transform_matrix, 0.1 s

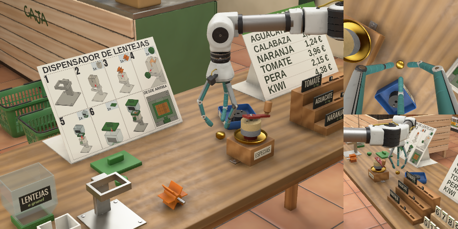R 654 -102 56, 0 0 -100, 99 -13 0, 43, tips 0 -28 200, 24 14 200, -24 14 199. Camera -355 1088 818, 65 -63 -43, -71 -71 -3
matrix: 0.134 0.991 0.001 0.654 0.991 -0.134 0.002 -0.102 0.002 0.000 -1.000 0.056; gripper: 0.043; thumb: 0.000 -0.028 0.200; index: 0.024 0.014 0.200; middle: -0.024 0.014 0.199

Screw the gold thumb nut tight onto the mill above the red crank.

matrix: 0.136 0.991 0.002 0.653 0.991 -0.136 0.002 -0.103 0.003 0.001 -1.000 0.048; gripper: 0.041; thumb: 0.000 -0.026 0.200; index: 0.023 0.013 0.200; middle: -0.022 0.013 0.199
